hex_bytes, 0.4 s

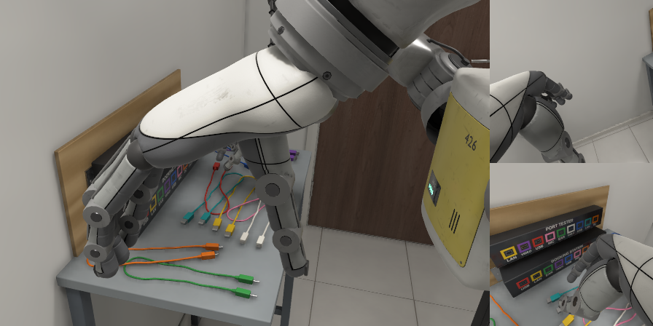R -28 410 812, -53 82 -22, -38 -1 92, 13, tips 15 30 134, 17 71 136, 7 47 80, -11 44 71. L -19 189 241, 0 100 0, 100 0 -9, 104, tips 9 10 133, 25 -112 135, 6 -113 135, -11 -113 131. Base. Camera 585, 2 46 89, 100 -4 0

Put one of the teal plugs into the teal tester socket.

7A38F996999E80B5C7DFA800800800800800800800800800800800800800800800800800800000800800800800800800800800800800800800800800800
